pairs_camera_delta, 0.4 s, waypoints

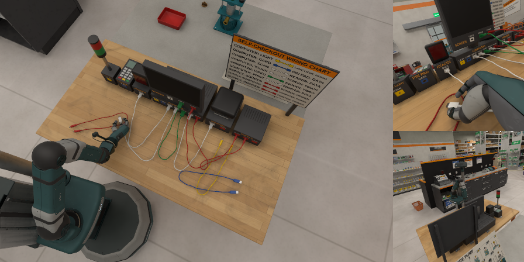R -414 -54 1317, -31 -60 74, 94 -33 12, 16, tips 15 26 124, 15 69 125, 7 44 74. Base. Camera 2088, 0 -35 -94

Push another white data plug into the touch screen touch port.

position x=-1 y=+5 z=+13 rotation rx=+0.1 ry=+0.0 rz=+0.0 grip=+1 thumb thumb_x=+0 thumb_y=+0 thumb_z=+0 index index_x=+0 index_y=+0 index_z=+0 middle middle_x=+0 middle_y=+0 middle_z=+0 | base forward=+0 left=+0 turn_left=+0.0
